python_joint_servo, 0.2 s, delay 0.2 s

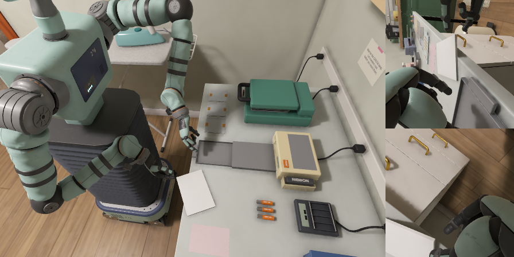R joints -3 26 -47 124 -14 -87 -86, 366 -184 6, 98 -21 0, 0 -1 -100, 15, tips 13 20 105, 12 58 106, 5 37 62. L joints 110 21 -128 109 7 -48 93, 448 -55 54, 61 0 -79, 0 100 0, 44, tips 18 -1 105, 15 -78 106, 5 -37 62. Torso joints 225. Camera 552 -537 719, -15 63 -76, 99 15 -7
right.servo_j([-0.059, 0.459, -0.815, 2.160, -0.250, -1.525, -1.506])
right.gripper.move(0.015)
right.move_thumb(0.013, 0.020, 0.105)
right.move_index(0.012, 0.058, 0.106)
right.move_middle(0.005, 0.037, 0.062)
left.servo_j([1.924, 0.360, -2.241, 1.905, 0.129, -0.838, 1.632])
left.gripper.move(0.044)
left.move_thumb(0.018, -0.001, 0.105)
left.move_index(0.015, -0.078, 0.106)
left.move_middle(0.005, -0.037, 0.062)
torso.move(0.225)

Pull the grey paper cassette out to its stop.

right.servo_j([-0.058, 0.459, -0.814, 2.160, -0.246, -1.526, -1.507])
right.move_index(0.012, 0.058, 0.105)
right.move_middle(0.005, 0.037, 0.063)
left.servo_j([2.023, 0.626, -2.301, 2.162, 0.022, -0.818, 1.626])
left.gripper.move(0.052)
left.move_thumb(0.012, 0.004, 0.104)
left.move_index(0.013, -0.083, 0.105)
left.move_middle(0.006, -0.037, 0.063)
